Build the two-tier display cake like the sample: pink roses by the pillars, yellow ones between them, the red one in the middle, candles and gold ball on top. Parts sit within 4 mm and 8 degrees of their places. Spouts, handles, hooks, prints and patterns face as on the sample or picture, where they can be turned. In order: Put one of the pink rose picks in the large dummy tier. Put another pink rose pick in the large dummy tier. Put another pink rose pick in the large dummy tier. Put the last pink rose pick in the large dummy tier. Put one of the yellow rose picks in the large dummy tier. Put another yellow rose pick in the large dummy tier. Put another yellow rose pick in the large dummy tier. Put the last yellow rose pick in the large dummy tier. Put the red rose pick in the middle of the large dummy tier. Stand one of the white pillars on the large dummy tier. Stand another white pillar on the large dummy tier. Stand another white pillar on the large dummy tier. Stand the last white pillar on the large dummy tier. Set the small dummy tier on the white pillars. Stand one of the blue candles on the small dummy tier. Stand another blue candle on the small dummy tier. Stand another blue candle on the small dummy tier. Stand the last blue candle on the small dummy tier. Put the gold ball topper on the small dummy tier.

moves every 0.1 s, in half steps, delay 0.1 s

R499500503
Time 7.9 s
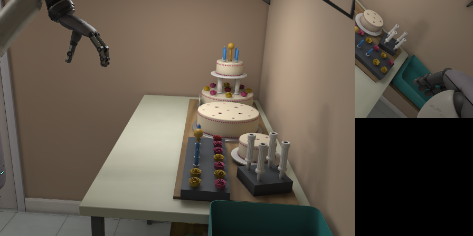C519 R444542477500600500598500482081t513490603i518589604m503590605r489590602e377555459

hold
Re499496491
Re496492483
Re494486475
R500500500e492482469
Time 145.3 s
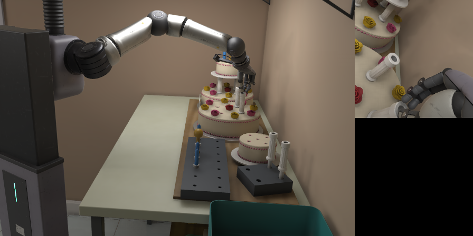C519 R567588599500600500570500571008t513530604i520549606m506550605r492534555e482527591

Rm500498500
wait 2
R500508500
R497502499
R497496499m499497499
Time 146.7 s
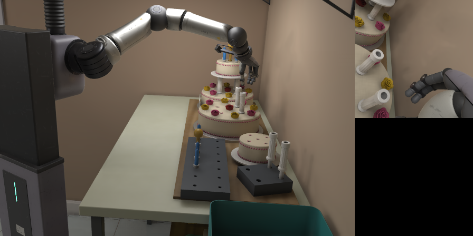C519 R568577586500600500577500564030t513518605i520561605m506561605r492534555e481521588

R510494359500534500500e521490458
R509500357500534500500e524496456
R510502359500534500500e527498452
R508506360500534500500e529502449
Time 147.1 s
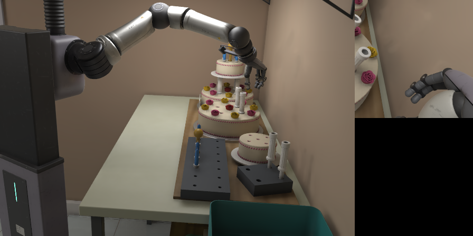C519 R570577563500600500588500548030t513518605i520561605m506561605r492534555e485520580

R510508359500534500500e531508445
R510508359499534498500e534512441
R510510359497534499500e533514436
R508512360497534499500e534520434
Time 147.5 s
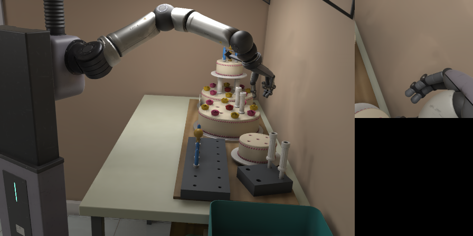C519 R571578540500600500595500531030t513518605i520561605m506561605r492534555e490521571

R508516360500534500500e533524429
R509520362500534500500e533530425
R510526366500532500500e529534422
R508534381499528498500e526538429
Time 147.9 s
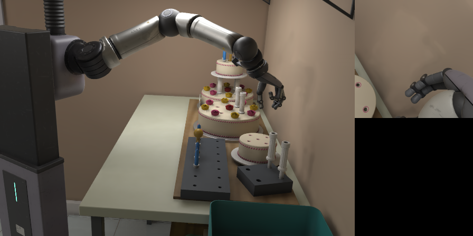C519 R573582517500600500599500512030t513518605i520561605m506561605r492534555e495525559

R504540402499522498500
R503542437499516498500
R499540465
R499528487
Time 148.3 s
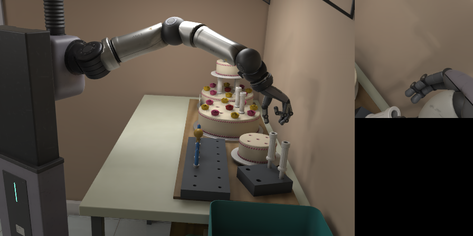C519 R574589504500600500600500501030t513518605i520561605m506561605r492534555e497530551

hold
hold
hold
hold
hold
